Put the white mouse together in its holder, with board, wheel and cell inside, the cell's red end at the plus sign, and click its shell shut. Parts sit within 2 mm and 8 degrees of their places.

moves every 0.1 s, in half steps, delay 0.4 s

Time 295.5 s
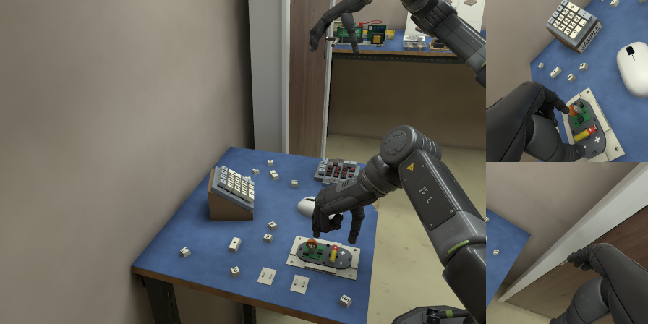C530 R562561505500600500410499545096t515488623i521606624m504606625r487607622l472604602e640550537 L542620387497600492596501471040t515491625i515416627m506456574r490459563l478460557e575587305

L502498551504444501500r500501501e456452596
L502498549504442501500e467434592
L502498551504440503500e477422593
L501498555504438503500e486420599
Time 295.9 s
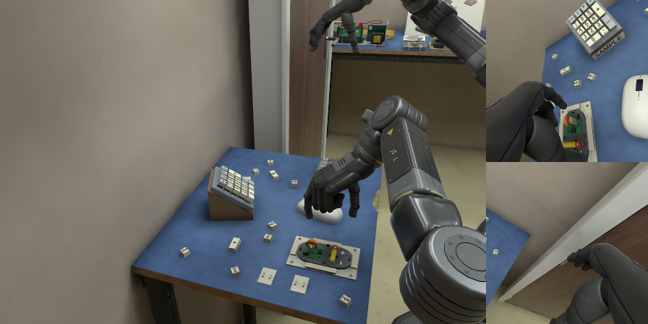C530 R562562505500600500410499545096t515488623i521606624m504606625r487607622l472604602e640550537 L542617398500600494600500507049t515497625i515410625m506456574r490459565l478460558e561584323

L502498559506438503500e493434604
L502502559506440503500e498452601
L503508557504448503500e501464591
L501520541502464502500e505470568
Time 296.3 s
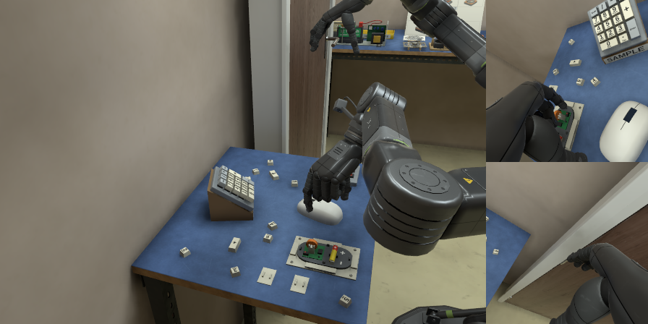C530 R562562505500600500410499545096t515488623i521606624m504606625r487607622l472604602e640550537 L542617409501600497589501546049t515497625i515410625m506456574r490460566l478461559e553572342

L500532522e504484539
L501522506502496500500e504490513
Le501498504
hold
